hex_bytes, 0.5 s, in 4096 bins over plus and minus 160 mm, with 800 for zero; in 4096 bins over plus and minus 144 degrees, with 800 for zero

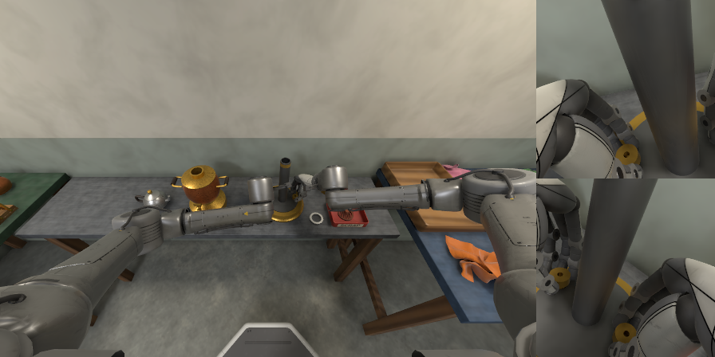R 115 630 498, -24 97 -9, -32 1 95, 16, tips 16 36 134, 25 66 135, 6 69 136, -11 62 131. L 8 630 499, 24 97 8, 31 0 -95, 16, tips 16 -35 134, 25 -66 136, 6 -69 135, -11 -61 132. Base. Head 0 46. Camera 684, 0 72 69, 100 0 0

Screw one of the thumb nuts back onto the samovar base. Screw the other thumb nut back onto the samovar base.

8158077F773F7FDABEFDE8037FA7F28008008008008008008008008007E57E5808742802ABEFD78008008008008008008008008008008008008017FF7FF800800
